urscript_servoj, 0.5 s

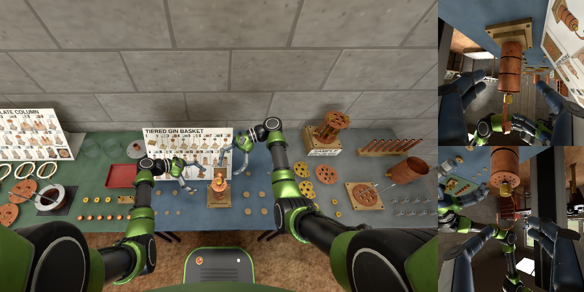R joints -1 18 72 74 -101 157, 451 -38 277, -74 53 -42, -56 -83 -7, 55, tips 0 -37 146, 12 36 147, -12 36 146. L joints 12 2 75 70 -73 151, 453 93 149, -29 -82 -50, 94 -33 0, 85, tips 0 52 145, 12 -50 146, -12 -50 146. Torso joints 828. Base. Head 0 58. Camera 103 0 1000, 53 0 -85, 0 -100 0
servoj([-0.0119, 0.3130, 1.2548, 1.2831, -1.7639, 2.7367]) # right
rq_move(143) # right
set_thumb([0.000, -0.037, 0.146]) # right
set_index([0.012, 0.036, 0.147]) # right
set_middle([-0.012, 0.036, 0.146]) # right
servoj([0.2085, 0.0366, 1.3013, 1.2273, -1.2789, 2.6431]) # left
rq_move(83) # left
set_thumb([0.000, 0.052, 0.145]) # left
set_index([0.012, -0.050, 0.146]) # left
set_middle([-0.012, -0.050, 0.146]) # left
set_torso([0.828])
set_base([0.000, 0.000, 0.0000])
set_head([-0.0008, 1.0131])

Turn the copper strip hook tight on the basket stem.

servoj([0.0056, 0.4464, 0.7357, 1.4735, -1.7450, 2.6953]) # right
rq_move(142) # right
set_index([0.012, -0.051, 0.146]) # left
set_base([0.000, 0.000, -0.0001])
